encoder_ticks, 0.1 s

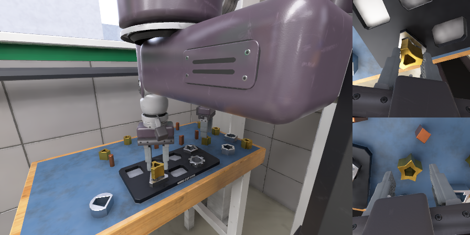R joints -3 34 66 80 -18 0 -6, 337 -175 856, 1 0 -100, 45 -89 0, 58. L joints -18 47 45 117 0 -30 -12, 224 135 869, 0 0 -100, -50 -87 0, 36. Torso joints 857. Base. Camera -139 320 1134, 78 -55 -29, -57 -82 -1
2015,2435,2800,2955,1845,2046,1977,58,1842,2587,2565,3376,2048,1710,1913,36,857,0,0,2048

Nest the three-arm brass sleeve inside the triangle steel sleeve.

2017,2454,2775,2969,1844,2038,1979,58,1846,2590,2562,3372,2047,1718,1910,26,857,0,0,2048
